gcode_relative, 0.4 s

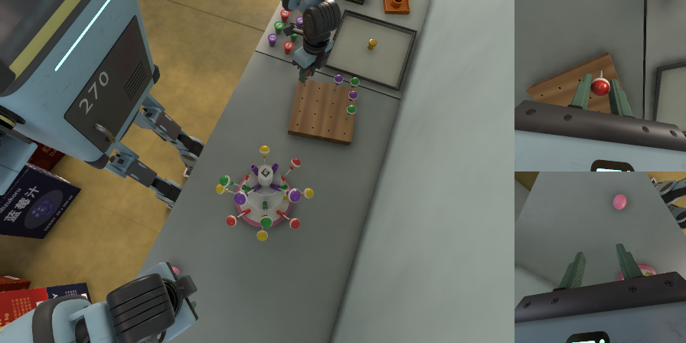R 409 -344 1008, -1 0 -100, -82 57 0, 50. L 460 345 883, -1 -1 -100, 45 90 -1, 29. Base. Camera 532 -232 1609, -13 29 -95, 93 37 -1

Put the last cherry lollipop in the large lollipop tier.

T2 G91 G1 X-0.3 Y-0.4 Z10.0 A0.0 B0.0 C0.0 S20.4
